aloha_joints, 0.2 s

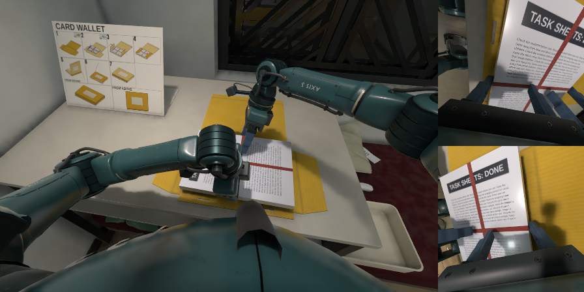R joints 82 12 -92 62 -76 83 -40, 502 -8 55, -26 21 -94, 96 2 -27, 75. L joints 48 21 -68 123 -138 101 172, 358 7 52, 26 -18 -95, 96 0 27, 75. Torso joints 361. Base. Head 9 49. Camera 107 12 486, 64 10 -76, 15 -99 0
[0.835, 0.371, -1.190, 2.151, -2.403, 1.763, 3.003, 0.68, 1.426, 0.202, -1.610, 1.087, -1.318, 1.451, -0.707, 0.68, 0.361, 0.000, 0.000, 0.000, 0.149, 0.862]

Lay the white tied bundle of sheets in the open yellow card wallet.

[0.808, 0.346, -1.170, 2.124, -2.459, 1.791, 3.011, 0.64, 1.397, 0.183, -1.606, 1.052, -1.287, 1.479, -0.765, 0.63, 0.362, 0.000, 0.000, 0.000, 0.149, 0.862]
